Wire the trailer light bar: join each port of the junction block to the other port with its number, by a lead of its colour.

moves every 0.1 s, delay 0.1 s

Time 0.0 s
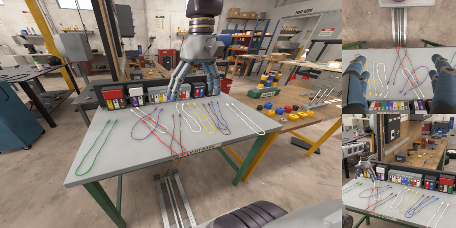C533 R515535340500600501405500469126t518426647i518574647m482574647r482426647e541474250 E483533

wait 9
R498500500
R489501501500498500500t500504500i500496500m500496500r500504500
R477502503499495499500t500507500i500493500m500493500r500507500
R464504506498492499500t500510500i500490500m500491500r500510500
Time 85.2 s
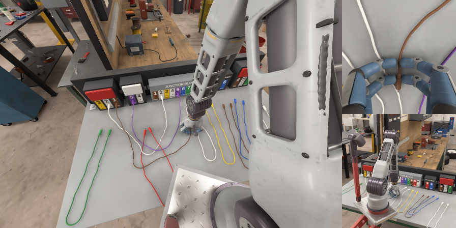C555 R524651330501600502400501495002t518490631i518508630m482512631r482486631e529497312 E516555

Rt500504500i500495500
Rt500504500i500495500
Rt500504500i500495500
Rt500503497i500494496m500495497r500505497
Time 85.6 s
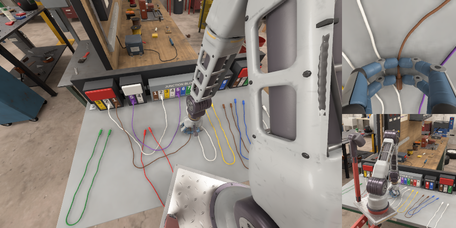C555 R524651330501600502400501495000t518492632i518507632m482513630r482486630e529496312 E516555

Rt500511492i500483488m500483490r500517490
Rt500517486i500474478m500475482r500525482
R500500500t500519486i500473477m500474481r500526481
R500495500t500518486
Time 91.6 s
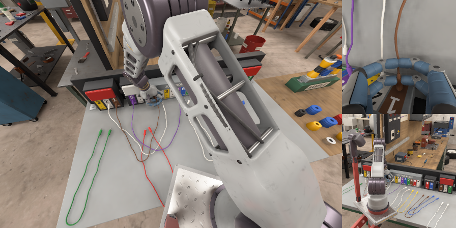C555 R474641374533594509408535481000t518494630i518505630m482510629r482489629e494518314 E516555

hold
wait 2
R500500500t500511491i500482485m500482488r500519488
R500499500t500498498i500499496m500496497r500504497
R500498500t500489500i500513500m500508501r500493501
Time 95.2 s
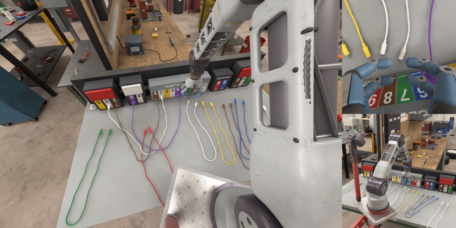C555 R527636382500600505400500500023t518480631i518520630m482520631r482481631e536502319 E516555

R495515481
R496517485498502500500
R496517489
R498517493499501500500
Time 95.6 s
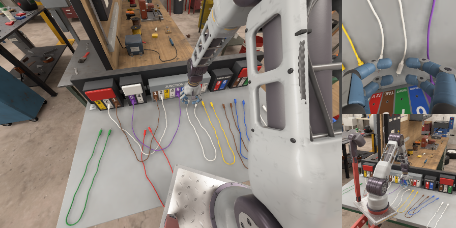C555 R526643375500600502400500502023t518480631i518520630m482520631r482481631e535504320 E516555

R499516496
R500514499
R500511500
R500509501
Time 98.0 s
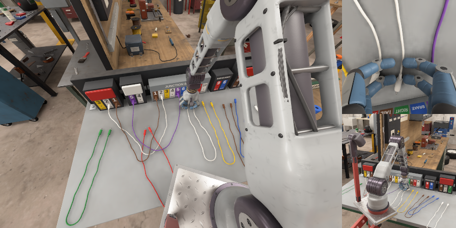C555 R525651374500600502400500503009t518487631i518513630m482513631r482488631e534509324 E516555

Rt500504500i500495501m500500499r500500499
Rt500504500i500495500
Rt500504500i500495500
Rt500504500i500495500
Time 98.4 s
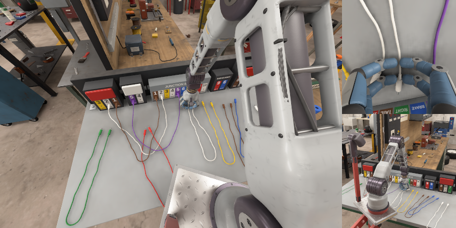C555 R525651374500600502400500503000t518491631i518508631m482514631r482487631e534509324 E516555

Rt500504500i500495500
Rt500500499i500499500
Rt500507494i500488492m500488494r500512494
R500502500500501500500t500514489i500478483m500478486r500522486
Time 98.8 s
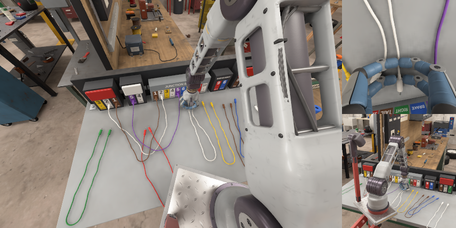C555 R525651374500600502400500503000t518492631i518506631m482513630r482488630e534509324 E516555

R500501500t500519484i500472476m500473479r500527479
R500500499m500474480
R500496497t500519485r500526480
R501490494
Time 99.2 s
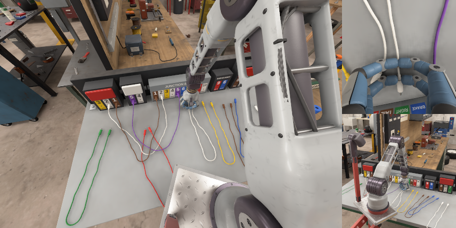C555 R525651374500600502400500504000t518492631i518505630m482511629r482490629e534509324 E516555

R501482492500499499500
R500475491500499498500
R498468493500497495500t500519484
R495463493501495492500
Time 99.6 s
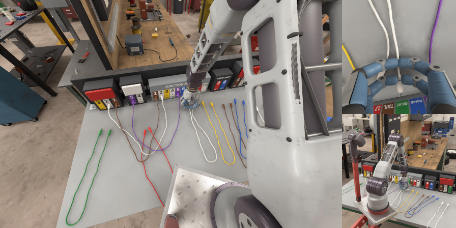C555 R525644371501600502400501503000t518493631i518505631m482511629r482490629e534503319 E516555

R485462490501492489500
R473466486501491488500
R462482483500491487500
R457501483500492487500
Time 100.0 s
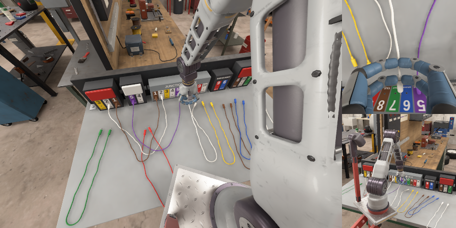C555 R520630367514599505401515493000t518493631i518505630m482511629r482490629e528494309 E516555

R464520489501492488500
R476530496501493490500
R488530501501496493500
R493523502500498496500
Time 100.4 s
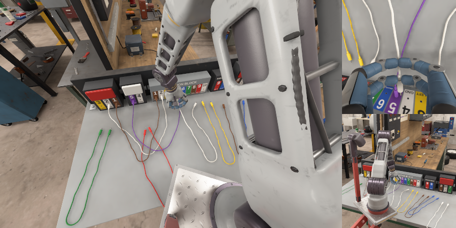C555 R506636362531595509407532482000t518493631i518505630m482511629r482490629e511502310 E516555

R498512502
hold
hold
hold
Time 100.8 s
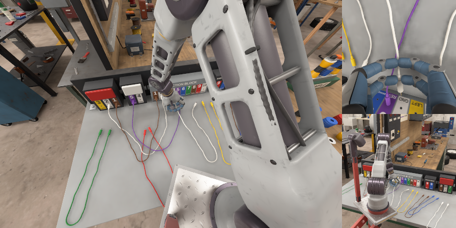C555 R505641363533594509408534482000t518493631i518505630m482511629r482490629e509504312 E516555

R498501509499501500500
R496501518498502500500
R495502524497502499500
R496500523498502499500
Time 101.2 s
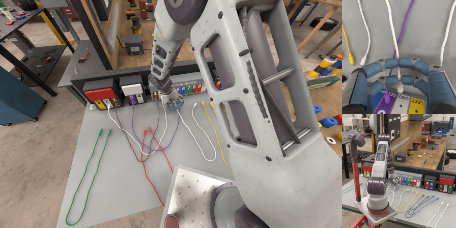C555 R504641369534594506408534483000t518493631i518505630m482511629r482490629e509508315 E516555

R496501520
R497500515499501500500
R497500510
R498500507
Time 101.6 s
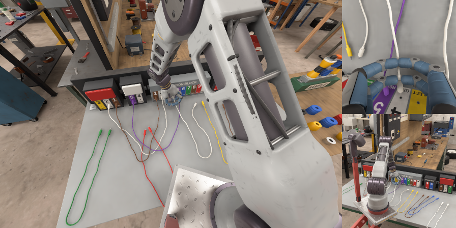C555 R502641375535594504408535483000t518493631i518505630m482511629r482490629e509512318 E516555

R499500505
R499500505
R499499505
R498499505
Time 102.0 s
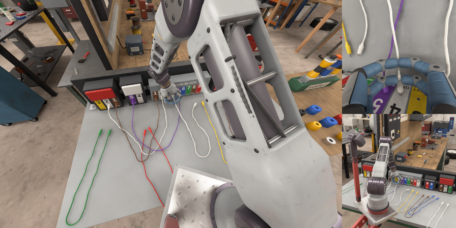C555 R502641377535594504408535483000t518493631i518505630m482511629r482490629e509513319 E516555

R499499504
hold
hold
hold
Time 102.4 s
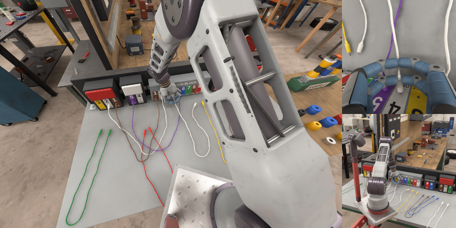C555 R502641378535594504408535484000t518493631i518505630m482511629r482490629e509513319 E516555

hold
R499499504501500500500
R498499507
R498499508
R498499509501499500500
R498499509
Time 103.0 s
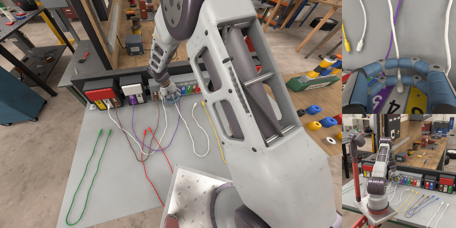C555 R501641379535594504408535484000t518493631i518505630m482511629r482490629e508514320 E516555

R498499508
R498499508501500501500
hold
hold
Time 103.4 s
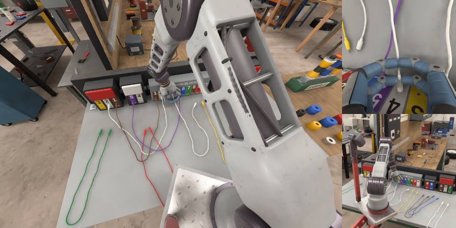C555 R501641380535594505408535483000t518493631i518505630m482511629r482490629e508514320 E516555

R499499505
R499499502
R500499500
R500500498
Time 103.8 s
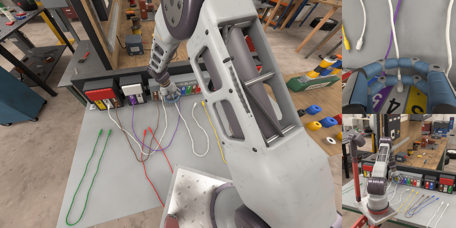C555 R501641380534594506408535483000t518493631i518505630m482511629r482490629e509513319 E516555

Rm500474480
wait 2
R500500500t500517486i500476479m500476483r500524483
Rt500506493i500489490m500488492r500512492
R500499500t500493498i500507498m500502499r500497499
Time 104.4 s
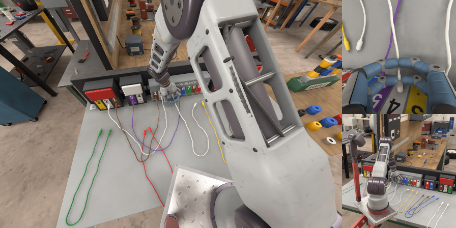C555 R501641379534594505408535484000t518492631i518505630m482511629r482490629e509513319 E516555

R499498500t500489500i500514500m500508501r500491501
R499496499t500488502i500516502m500509502r500490502
R498493498t500493502i500510502m500508502
R497489497m500503501r500497501
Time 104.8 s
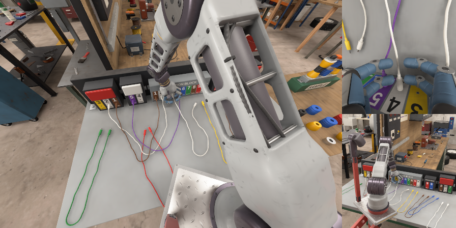C555 R501640379534594505408535484021t518481631i518518630m482518630r482482630e509513319 E516555

R497486495t500501500
R498483493m500499500r500501500
R501481491500501500500
R509482489501505503500
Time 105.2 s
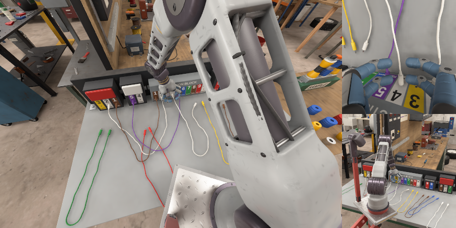C555 R500634377534594505408535484023t518481631i518520630m482520631r482480631e509509316 E516555

R519484487501510505500
R529489489502514508500
R535493494502516509500
R540497500502517509500
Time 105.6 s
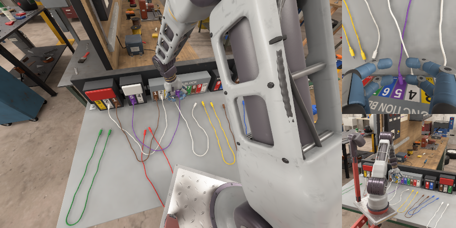C555 R510628372525597503403525501022t518481631i518520630m482519631r482481631e519499311 E516555

R542499504502518509500
R542502508502518510500
R541505511502518510500
R537511514502517509500
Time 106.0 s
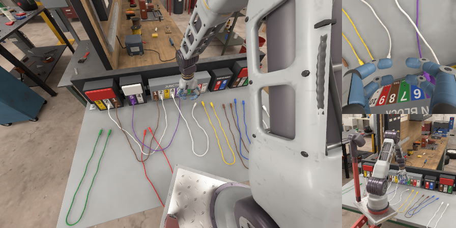C555 R527629375512599500404512526022t518481631i518520630m482519631r482481631e533497313 E516555

R533515514502516508500
R525514513502514507500
R519512510502510505500
R510507506501505503500
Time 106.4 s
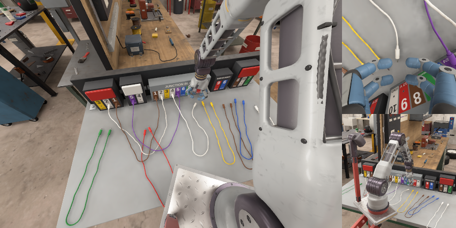C555 R537634380503600501410502543022t518481631i518520630m482519631r482481631e540500317 E516555

hold
hold
hold
hold
R496505492
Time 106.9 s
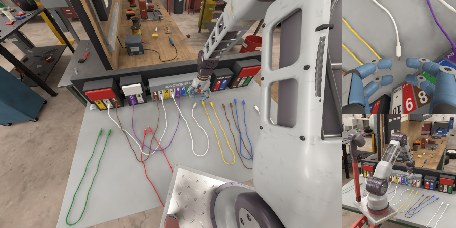C555 R538635381501600502411500546022t518481631i518520630m482519631r482481631e542501319 E516555

R492510484
R489514479
R490514479
R492516482
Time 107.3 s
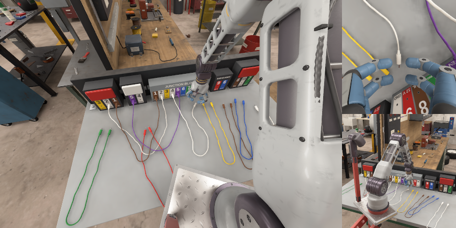C555 R535639375501600502411500545022t518481631i518520630m482519631r482481631e540501318 E516555

R494517486
R496518492
R498516496
R499514499
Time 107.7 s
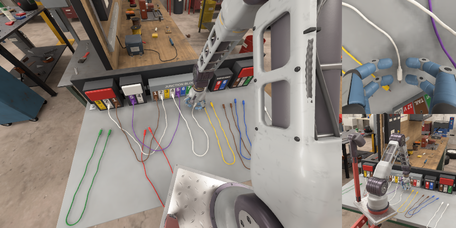C555 R533645370501600502411500545022t518481631i518520630m482519631r482481631e539503320 E516555

R500512499501499500500
R500510500
R500507500500500500500
hold
